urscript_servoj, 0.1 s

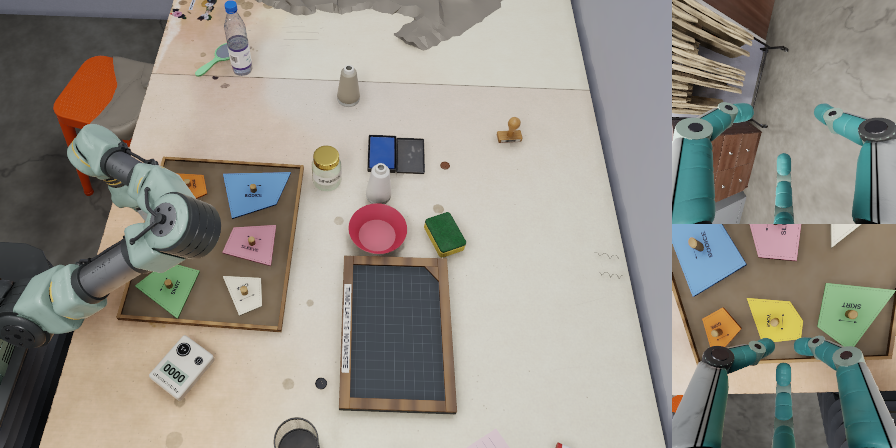R joints -17 122 32 135 -102 100 63, 328 -355 891, 9 -20 -98, -79 58 -19, 25, tips 0 -20 147, 18 11 146, -18 10 146. L joints 61 0 48 138 -8 -128 69, 344 568 888, 28 74 -61, 70 -59 -40, 73, tips 0 45 146, 39 -22 146, -39 -22 146. Torso joints 158. Base. Camera -346 -798 1987, 52 4 -85, 7 -100 -1
servoj([-0.3033, 2.1311, 0.5578, 2.3564, -1.7756, 1.7407, 1.1048]) # right
rq_move(210) # right
set_thumb([0.000, -0.020, 0.147]) # right
set_index([0.018, 0.011, 0.146]) # right
set_middle([-0.018, 0.010, 0.146]) # right
servoj([1.0611, -0.0021, 0.8419, 2.4051, -0.1474, -2.2283, 1.2115]) # left
rq_move(124) # left
set_thumb([0.000, 0.045, 0.146]) # left
set_index([0.039, -0.022, 0.146]) # left
set_middle([-0.039, -0.022, 0.146]) # left
set_torso([0.158])
set_base([0.000, 0.000, 0.0000])

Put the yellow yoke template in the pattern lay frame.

servoj([-0.3268, 2.1411, 0.5913, 2.3656, -1.8548, 1.7962, 1.1791]) # right
servoj([1.0622, -0.0018, 0.8413, 2.4049, -0.1479, -2.2291, 1.2113]) # left
set_base([0.000, 0.000, -0.0001])
